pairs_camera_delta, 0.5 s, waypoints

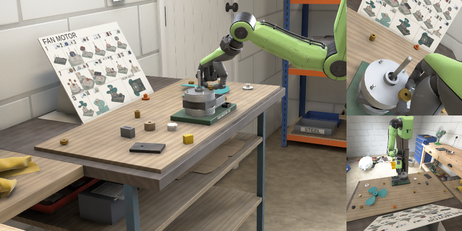R 118 -79 1607, 4 96 29, -72 -18 67, 13, tips 19 28 106, 17 68 108, 6 43 70, -10 41 62. Base. Camera 491, -4 -96 -29

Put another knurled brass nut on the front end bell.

position x=-1 y=+0 z=-1 rotation rx=+0.0 ry=+0.1 rz=+0.1 grip=+2 thumb thumb_x=-2 thumb_y=-2 thumb_z=+0 index index_x=+0 index_y=+0 index_z=+0 middle middle_x=+0 middle_y=+0 middle_z=+4 ring ring_x=+0 ring_y=+0 ring_z=+4 | base forward=+0 left=+0 turn_left=+0.0
